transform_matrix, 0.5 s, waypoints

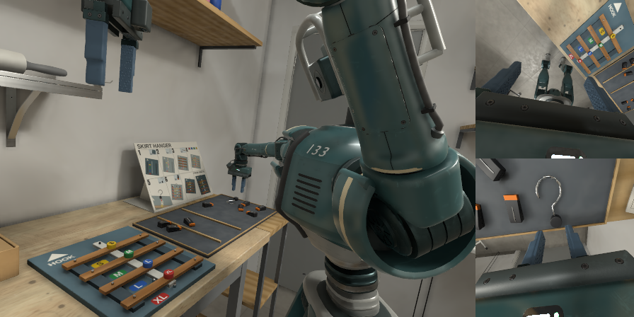R 150 -806 67, -3 -5 -100, 87 -49 -1, 37. L 467 113 454, 0 0 -100, 0 -100 0, 110. Base. Camera 317 542 425, -11 -98 -15, -99 9 13
right matrix: 0.493 0.870 -0.034 0.150 0.868 -0.494 -0.049 -0.806 -0.060 -0.006 -0.998 0.067; gripper: 0.037
left matrix: 1.000 0.002 0.001 0.467 0.002 -1.000 -0.001 0.113 0.001 0.001 -1.000 0.454; gripper: 0.110
base: 0.000 0.000 0.000

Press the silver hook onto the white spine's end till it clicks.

right matrix: 0.493 0.869 -0.034 0.154 0.868 -0.494 -0.051 -0.807 -0.061 -0.004 -0.998 0.051
left matrix: 1.000 0.001 0.000 0.467 0.001 -1.000 -0.001 0.112 0.000 0.001 -1.000 0.454
